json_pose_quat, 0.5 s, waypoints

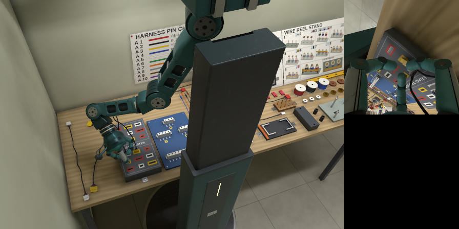R 112 282 851, -21 -28 -94, 97 2 -22, 22, tips 0 -19 136, 16 9 136, -17 10 136. Base. Camera -611 385 1924, 61 -26 -75, -37 -93 2
{"arm": {"position": [0.112, 0.282, 0.851], "rotation": [0.022, 0.676, 0.715, -0.176], "gripper": 0.022, "thumb": [0.000, -0.019, 0.136], "index": [0.016, 0.009, 0.136], "middle": [-0.017, 0.010, 0.136]}, "base": [0.000, 0.000, 0.000]}

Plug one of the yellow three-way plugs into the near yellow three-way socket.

{"arm": {"position": [0.112, 0.283, 0.834], "rotation": [0.000, 0.670, 0.721, -0.177], "index": [0.017, 0.010, 0.136]}}
